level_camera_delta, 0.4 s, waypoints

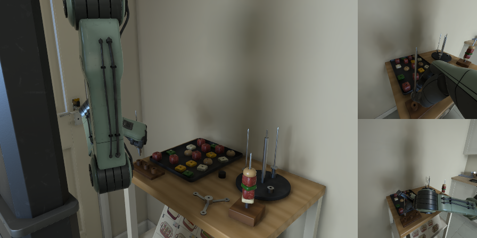R -170 471 1114, 6 84 54, 99 0 -11, 0, tips 19 44 149, 22 63 150, 8 53 77, -13 51 68. Base. Camera 584, 0 32 95, 100 1 0

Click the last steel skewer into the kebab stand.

R640446458487485501500t501508498i502492497m500500500r500500500 B500500500
